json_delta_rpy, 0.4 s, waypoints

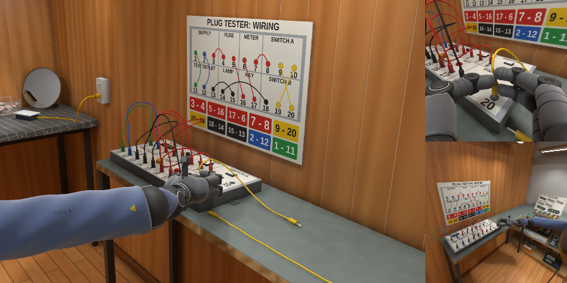R 782 -148 83, 70 69 -16, 70 -71 -2, 0, tips 0 -13 159, 15 6 160, -15 12 160. Base. Camera 244 -1148 546, 47 83 -30, 87 -49 1

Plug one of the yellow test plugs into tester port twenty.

{"arm": {"position": {"x": -0.4, "y": -0.1, "z": -9.5}, "rotation": {"roll": -0.3, "pitch": 0.3, "yaw": 0.0}, "thumb": {"thumb_x": 0.0, "thumb_y": 12.5, "thumb_z": -8.0}, "index": {"index_x": 0.0, "index_y": -9.0, "index_z": -5.0}, "middle": {"middle_x": 0.0, "middle_y": -10.0, "middle_z": -5.0}}, "base": {"forward": -0.1, "left": 0.0, "turn_left": 0.0}}
